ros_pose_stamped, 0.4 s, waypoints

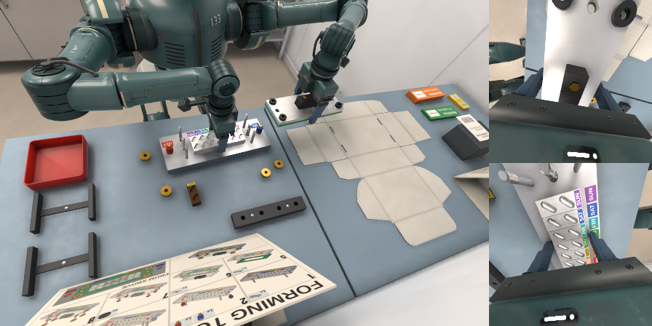R 382 -33 892, -2 2 -100, -100 9 2, 69. L 411 232 959, 0 1 -100, 100 -6 0, 88. Base. Camera 769 -238 1440, -43 36 -83, 45 88 16
right_pose: {position: {x: 0.3822, y: -0.0331, z: 0.8921}, orientation: {x: 0.674, y: -0.738, z: -0.012, w: 0.001}}
right_gripper: {position: 0.0695}
left_pose: {position: {x: 0.4114, y: 0.2318, z: 0.9585}, orientation: {x: -0.729, y: -0.684, z: -0.002, w: 0.003}}
left_gripper: {position: 0.0879}
base: {forward: 0.0000, left: 0.0000, turn_left: 0.000}

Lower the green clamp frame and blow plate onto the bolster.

right_pose: {position: {x: 0.3810, y: -0.0399, z: 0.9493}, orientation: {x: 0.674, y: -0.738, z: -0.012, w: 0.000}}
left_pose: {position: {x: 0.4109, y: 0.2315, z: 0.9619}, orientation: {x: -0.729, y: -0.684, z: -0.002, w: 0.003}}
left_gripper: {position: 0.0735}
